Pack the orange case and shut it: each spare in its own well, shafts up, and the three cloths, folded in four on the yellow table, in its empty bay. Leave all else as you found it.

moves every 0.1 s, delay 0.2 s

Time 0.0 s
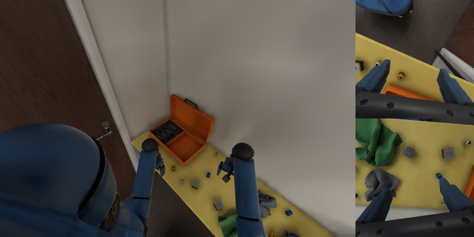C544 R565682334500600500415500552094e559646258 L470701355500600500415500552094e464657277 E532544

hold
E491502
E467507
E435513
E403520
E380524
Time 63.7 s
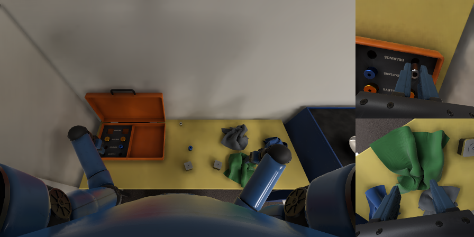C557 R599692308504599514404500529058e549653238 L391708327500600500400500500018e438652263 E500557

hold
hold
L500504499
L500508499
L500509498
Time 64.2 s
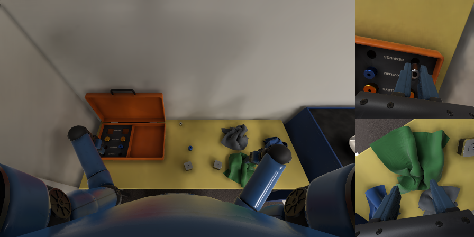C557 R599692308504599514404500529058e549653238 L390708328500600500400500500018e438652263 E500557

L500507498
L500504499
hold
hold
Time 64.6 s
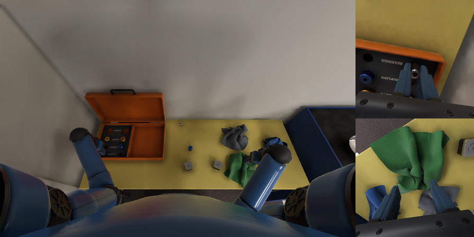C557 R599692308504599514404500529058e549653238 L390712327500600500400500500018e438652263 E500557

hold
L500502500
L500504500
L500504500
L500503500
L500502500
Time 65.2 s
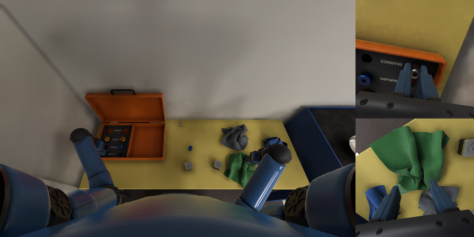C557 R599692308504599514404500529058e549653238 L390713327500600500400500500018e438652263 E500557

hold
hold
L500501500
L500503500
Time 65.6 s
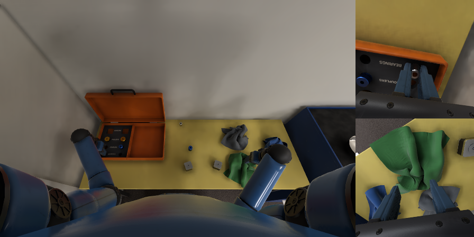C557 R599692308504599514404500529058e549653238 L390714327500600500400500500018e438652263 E500557

L500504500
L500504500
L500504500
L500504500
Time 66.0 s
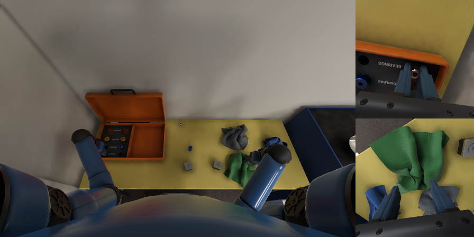C557 R599692308504599514404500529058e549653238 L390715327500600500400500500018e438652263 E500557

hold
hold
L500500500499500500510
hold
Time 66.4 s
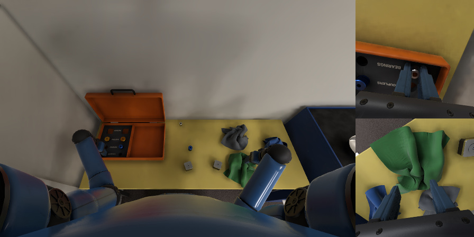C557 R599692308504599514404500529058e549653239 L390716327500600500400500500018e437652263 E500557

hold
hold
hold
hold
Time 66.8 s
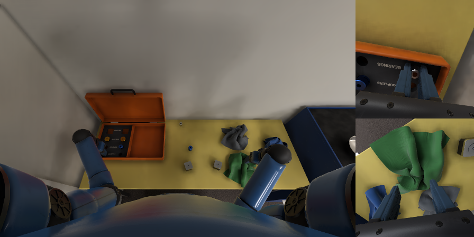C557 R599692308504599514404500529058e549653238 L390716327500600499400500500022e437652263 E500557

hold
L500499499
hold
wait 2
L500492500
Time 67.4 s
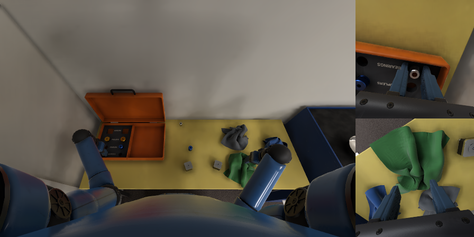C557 R599692308504599514404500529058e549653238 L390716327500600499400500500028e438652263 E500557

L500483500
L500475500
L503470500
L511471501
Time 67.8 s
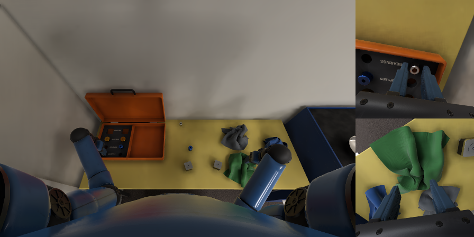C557 R599692308504599514404500529058e549653238 L390711327500600500400500500028e438652263 E500557

L520477501500502500503
L531487502500504500500
L540494503500504499504
L544498503500504499500
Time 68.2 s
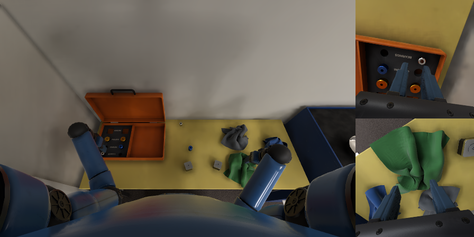C557 R599692308504599514404500529058e549653238 L397700327500600500400500502028e440652262 E500557

L545499503500504500504
L545499503500504500500
L545499503500504499500
L544499503500504499500
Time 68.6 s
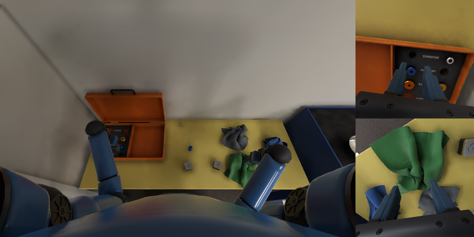C557 R599692308504599514404500529058e549653238 L414699329499600500400499507033e445653256 E500557

L544499503500505499503
L544498503500505499500
L545498503500504499500
L545499504500504499500
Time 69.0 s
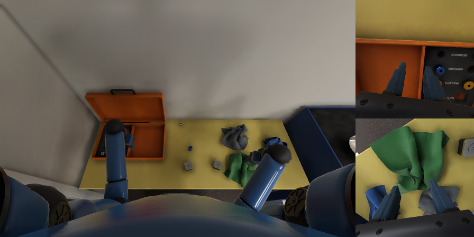C557 R599692308504599514404500529058e549653238 L436698330500600500401500515036e448654253 E500557

L545499504500504499503
L545499503500504499500
L545498503500505500500
L544498504500505500500
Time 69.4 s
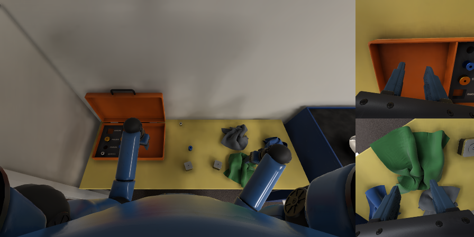C557 R599692308504599514404500529058e549653238 L456698332500600500402500521039e449653253 E500557

L544499504500504499500
L545499504500504499500
L545498504500504499504
L545498504500504499500
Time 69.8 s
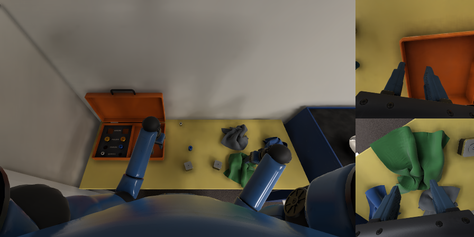C557 R599692308504599514404500529058e549653238 L476697333499600500404499528039e452653258 E500557

L545498503500504499506
L544499503500505499500
L544500503500505499500
L542504503
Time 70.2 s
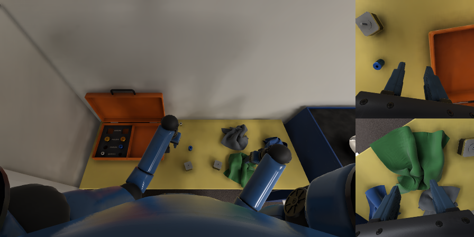C557 R599692308504599514404500529058e549653238 L496697335500600500406500534044e457652265 E500557

L539510504500502500500
L533515503
L526517503
L519514502
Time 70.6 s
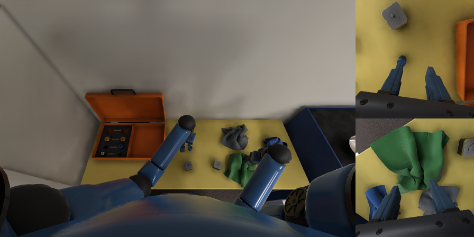C557 R599692308504599514404500529058e549653238 L514700336499600499408499538045e466649272 E500557

L513509501
L506505500
hold
hold
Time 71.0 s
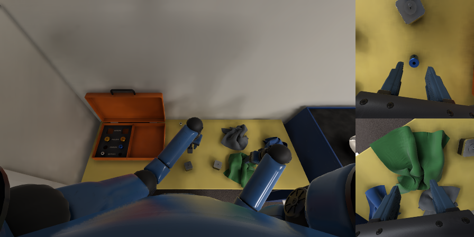C557 R599692308504599514404500529058e549653238 L521705337499600499408500538045e471647275 E500557

L500507501
L500516501500500499497
L500520500
L500521500
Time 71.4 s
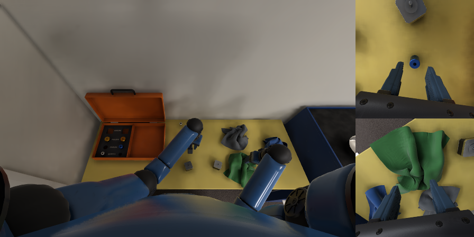C557 R599692308504599514404500529058e549653239 L522707337500600500408500538045e471646276 E500557

L500519500
L500515500
L500508500
hold
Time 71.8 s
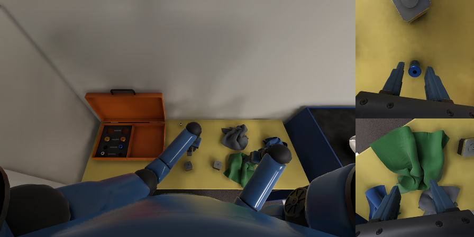C557 R599692308504599514404500529058e549653238 L522717337500600499408501538042e471646276 E500557

hold
L500500499500500500494
hold
L500500500500500500494
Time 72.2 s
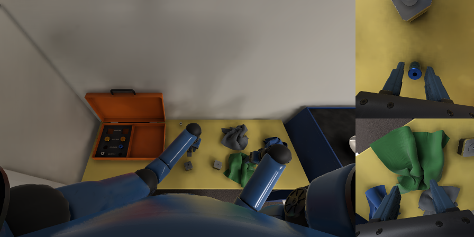C557 R599692308504599514404500529058e549653238 L522718337500600500408501538036e472646276 E500557

hold
L500499500500500500494
hold
L500500500500500500494
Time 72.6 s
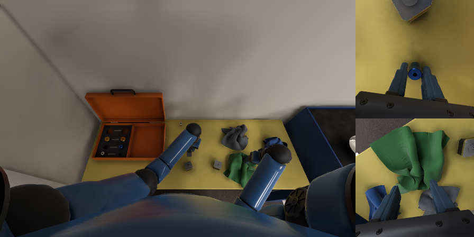C557 R599692308504599514404500529058e549653238 L522718337500600500408501538030e472646276 E500557

hold
hold
hold
L500492500
L500483500
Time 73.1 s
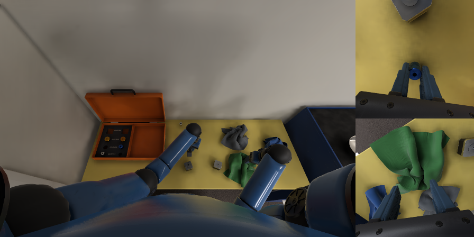C557 R599692308504599514404500529058e549653238 L522718337500600499408501538024e472646276 E500557

L500476499
L499471499
L496467500
L490469501
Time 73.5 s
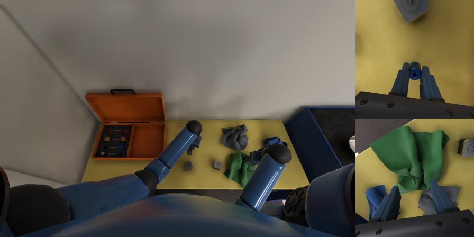C557 R599692308504599514404500529058e549653238 L522710337501600500408501538024e471646275 E500557

L479479500500498501500
L469489500500497501500
L462495501500496500500
L458498501500496500500
